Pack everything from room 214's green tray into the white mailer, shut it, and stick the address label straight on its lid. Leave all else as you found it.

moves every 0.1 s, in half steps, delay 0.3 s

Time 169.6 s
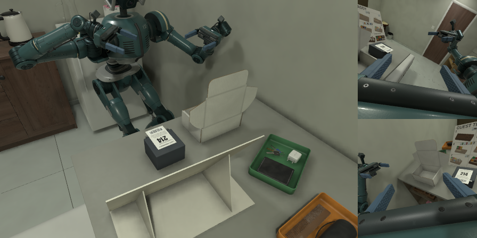C539 R450589483592530476471512405110e332605488 L517599518428506431432480570110e532650602

hold
L491500472502496500500
L477500431506490498500
L466502399510486496500
L464502391510484496500
L466504391510482496500
L468506393512482496500
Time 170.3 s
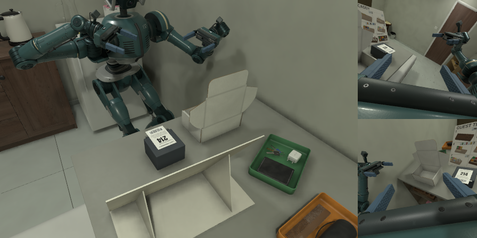C539 R450589483592530475471512405110e332605488 L514599509431509428429478567110e532649599

L472512393514478495500e480466441
L478520397516474493500e476468443
L487528410518472491500
L499536426518468491500
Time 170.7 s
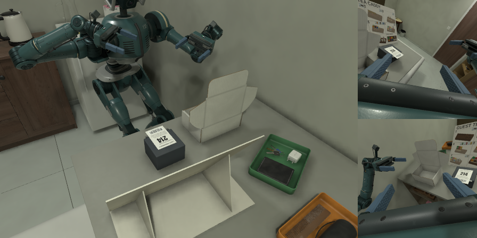C539 R450589483592530475471512405110e332605488 L507600486440518422420476556110e529642587

L514544451520466493500
L527552473520466493460
L540554497520468491460
L553558514520468491460
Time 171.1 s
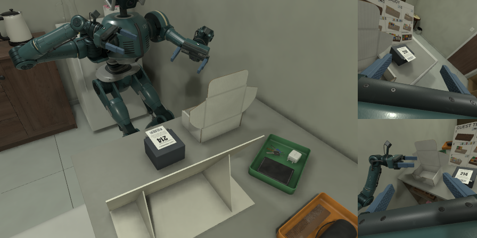C539 R450589483592530476471512405110e332605488 L505607469458531415410475535110e525635577

L563560526520468491460
L569560533520468493460
L575560539522468493460
L581556539522468491500
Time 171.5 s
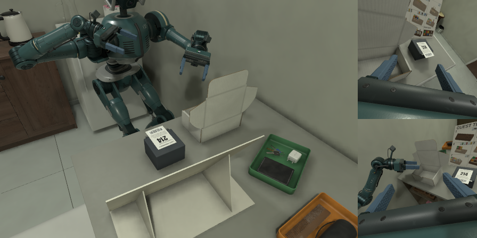C539 R450589483592530476471512405110e332605488 L514619469481545413403477509082e527635579

L585552531520470491500
L587548521520470491500
L586540507522468493500
L582532489520468493500
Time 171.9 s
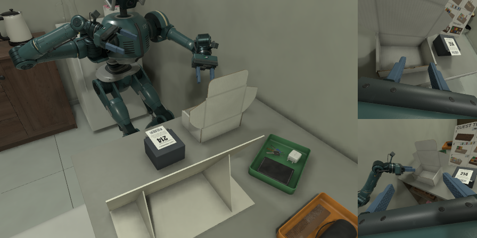C539 R450589483592530476471512405110e332605488 L530631477504558419403483483046e531636586

L579524469520470491500
L576518449520470491500
L554508454516476493500
L525502475508488496500
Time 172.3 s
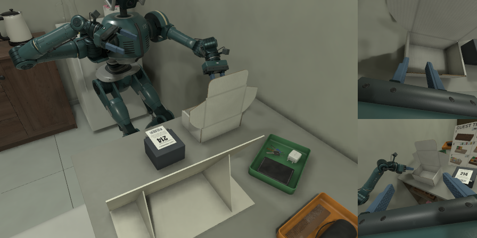C539 R450589483592530475471512405110e332605488 L548639477524569431409492460038e532633585

hold
hold
hold
hold
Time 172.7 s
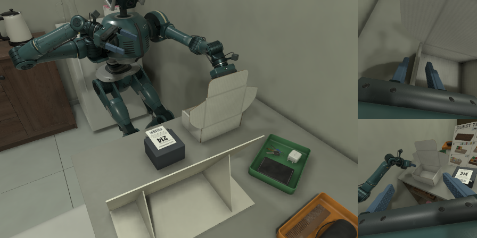C539 R450589483592530476471512405110e332605488 L557641470535573442415500448038e526623573

L500536488500502500500
L501570476500506500500
L503580474
L505556480
L504530490
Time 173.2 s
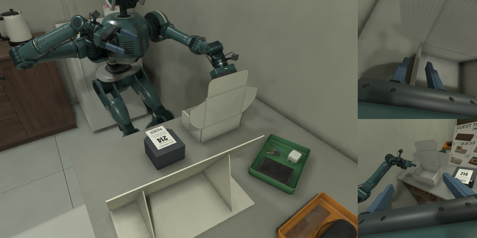C539 R450589483592530476471512405110e332605488 L557643469535573441414500448038e525624573

hold
hold
L502500500500500500462
hold
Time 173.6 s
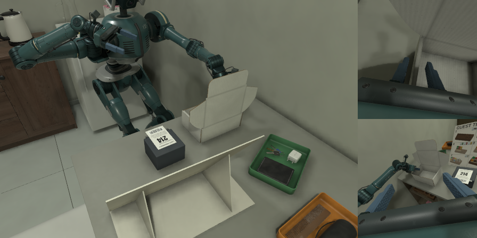C539 R450589483592530475471512405110e332605488 L558655465534573441413500450038e522627570

hold
hold
hold
hold
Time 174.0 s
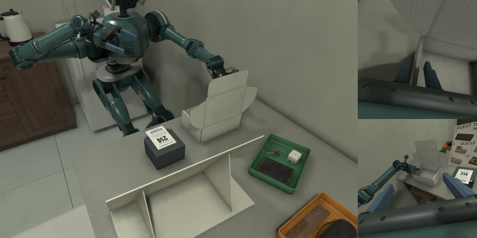C539 R450589483592530476471512405110e332605488 L558656465534573441413500450026e522628570

L496500500
L486498493
L473496485
L459496475
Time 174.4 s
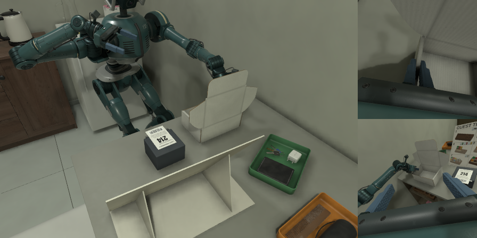C539 R450589483592530476471512405110e332605488 L558656465534573441413500450009e521627570

L451498472
L445498470
L447498470
L457500476
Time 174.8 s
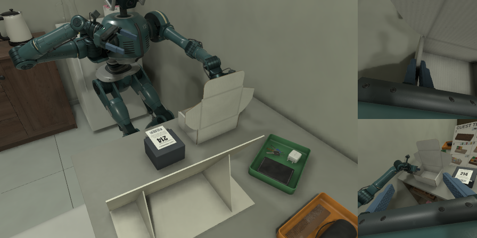C539 R450589483592530476471512405110e332605488 L553655462534573441413500450009e519627567

L469502483
L484502493
L496500496500500500527
L500500500
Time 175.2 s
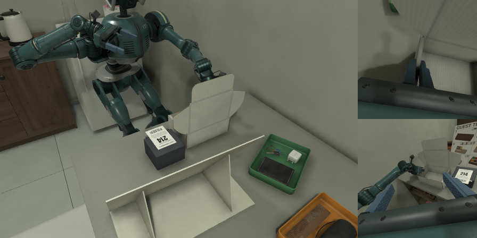C539 R450589483592530476471512405110e332605488 L543655456534573441413500450009e514626563

L500500500
hold
hold
hold
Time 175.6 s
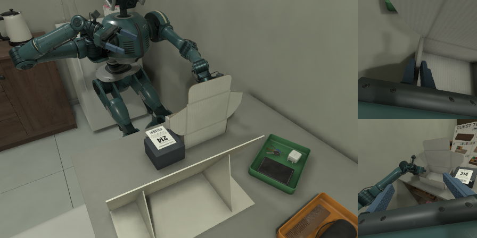C539 R450589483592530476471512405110e332605488 L541655455534573441413500450018e512626562

hold
hold
Le508486502
Le514474505
L500500500e514468505
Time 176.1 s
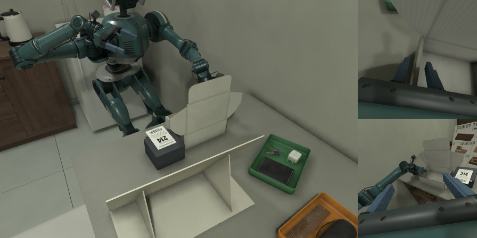C539 R450589483592530476471512405110e332605488 L541655455534573441413500450036e513626562

Le510472504
Le508472504
Le506468500
Le506464504
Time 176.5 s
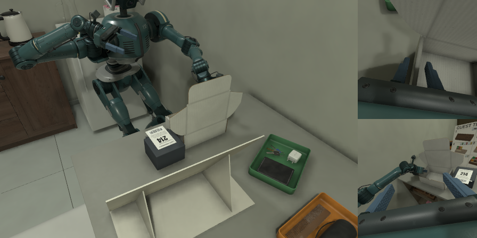C539 R450589483592530476471512405110e332605488 L541655455534573441413501450036e515621562

Re502502498 L500502502e506464502
Re500500500 Le500468500
Le496466496
L498500500e494468494
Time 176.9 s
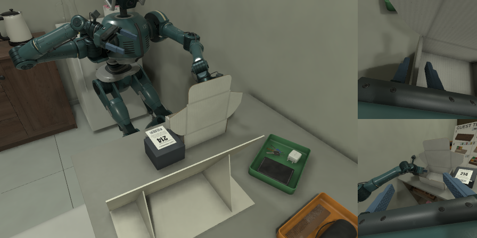C539 R450590483592530476471512405110e332605488 L541656455535573441413501450036e516615563

Le492466496
L498500500500502502500e492470494
Le494482496
hold
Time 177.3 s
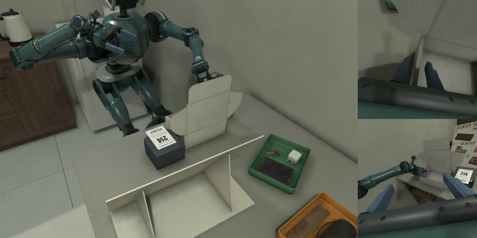C539 R450589483592530476471512405110e332605488 L541656455535573441413500450036e516608562

hold
hold
L495458516
L493418534500498500500
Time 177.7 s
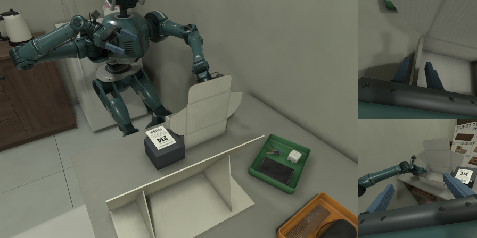C539 R450589483592530476471512405110e332605488 L541656455534573441413500451036e514604562

L504398548500490500500
L518410555502482502500
L530414561502478502500
L534414565502478502500
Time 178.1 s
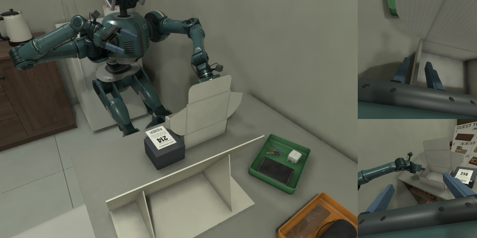C539 R450589483592530476471512405110e332605488 L540645460534573441414500450036e518597566

L536414565502476502500
L538416565502476504500
L536416565502478504500
L536416565500476502500
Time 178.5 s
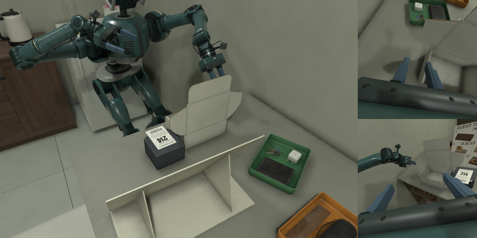C539 R450589483592530476471512405110e332605488 L546626473542574448423499437036e522583575

L536416565500476502500
L536416565502476502500
L538414567502476502500e489460530
L536416565502478502500e487464526
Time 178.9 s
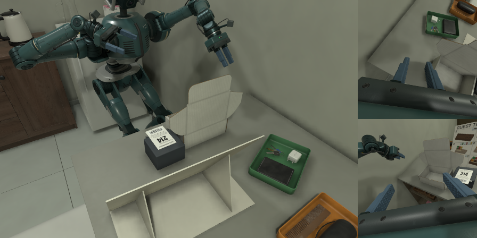C539 R450589483592530476471512405110e332605488 L554609486549575456435498424036e524574585

L536416565502478504500e487468522
L536416565502476504500
L536418565502476502500
L534422561502478502500
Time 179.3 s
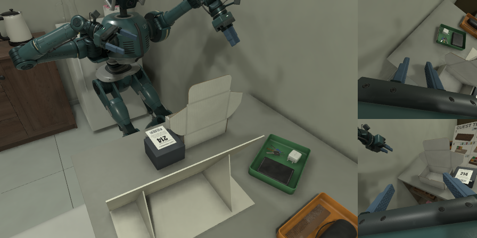C539 R450589483592530476471512405110e332605488 L562591500554576465448498414036e522566592

L521450539500486500500
L509482514500494500500
hold
L500502498
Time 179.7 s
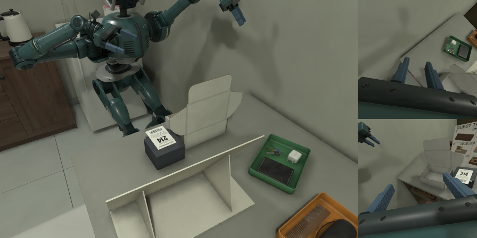C539 R450589483592530476471512405110e332605488 L569574513557578475463498407036e519561594

hold
hold
L500500500 B501501498
B503502491
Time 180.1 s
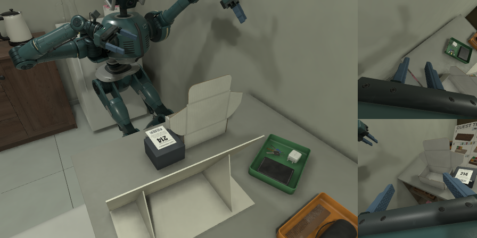C539 R450589483592530476471512405110e332605488 L569573514558578476464498407036e518560594

B507504480
B510506470
B514509460
B518511450
B521513442
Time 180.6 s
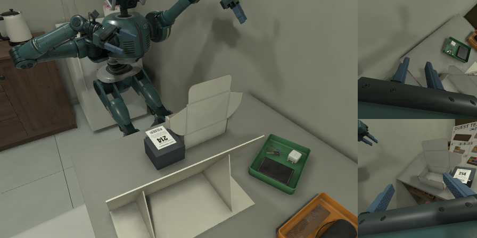C539 R449589482592530473468512406110e331605490 L568573510557578474461498408036e520560591

B523514434
B525515429
B527515425
B528516421
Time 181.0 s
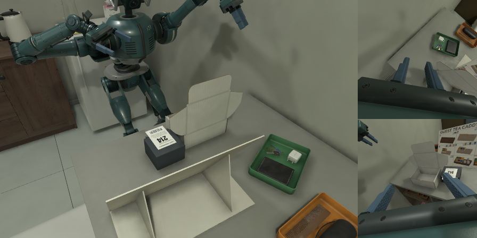C539 R442589477587530461456512411110e326605502 L564573488553578466449498414036e527560576

B529517418
B530517416
B530517418
B529516420
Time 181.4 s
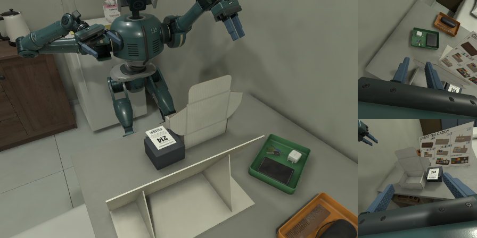C539 R429589472577530443438512423110e321605521 L551573456545578456432498427036e533560549

L500500500 B527516423
B525515428
B523514434
B521512440
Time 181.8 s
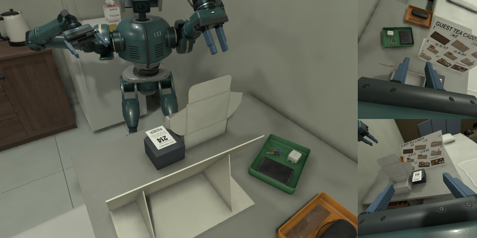C539 R414589469560530426421512440110e321605542 L528573424533578446416498446036e534560519

B518511448
B515509457
B512507467
B508505477
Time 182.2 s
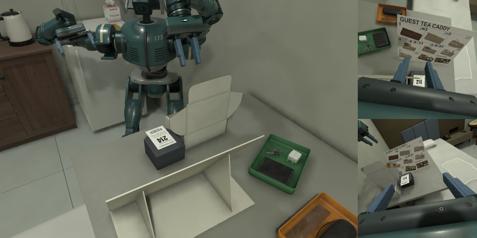C539 R401589469545530416411512457110e325605560 L504573403521578441407498463036e529560495

B504503488
hold
hold
hold
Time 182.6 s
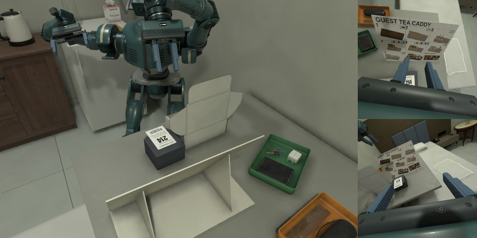C539 R395589470536530411407512467110e328605568 L490573394515578439404498473036e524560482

hold
L536524501500494500506
L570550503502486500511
L590564503502484502500
